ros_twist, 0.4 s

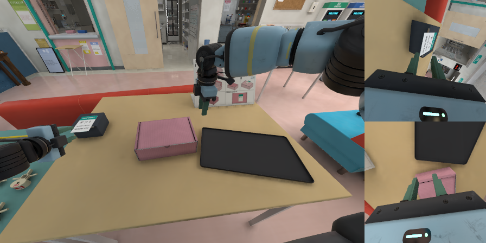R 629 -172 943, 1 0 -100, -100 0 -1, 36. L 620 371 896, 88 -3 -47, 47 -1 88, 30. Base. Head -9 41. Camera 218 -14 1251, 74 -12 -66, -16 -99 0

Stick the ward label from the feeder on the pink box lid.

right_twist: {linear: {x: 0.000, y: 0.000, z: 0.000}, angular: {x: 0.00, y: 0.00, z: 0.00}}
right_gripper: {position: 0.030}
left_twist: {linear: {x: 0.000, y: 0.000, z: 0.000}, angular: {x: 0.00, y: 0.00, z: 0.00}}
left_gripper: {position: 0.030}
cmd_vel: {linear: {x: 0.000, y: 0.000}, angular: {z: 0.000}}
head: {pan: 0.00, tilt: 0.00}
